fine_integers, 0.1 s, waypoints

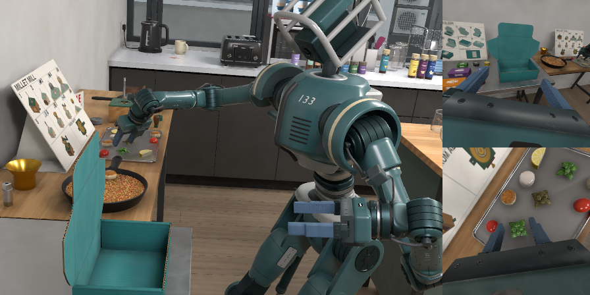R 495 -465 45, 26 -51 -82, -90 -44 -1, 53. L 342 448 222, 83 -53 -17, -56 -82 -15, 110. Base. Camera 764 1106 621, -35 -87 -34, -94 34 8
49477,-46505,4521,23160,-14575,7371,5252,34246,44754,22218,20719,-7814,18278,11000,0,0,0

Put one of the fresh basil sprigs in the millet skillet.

49563,-46426,2253,23169,-14558,7366,5252,34255,44758,22213,20720,-7807,18276,11000,-38,-44,0
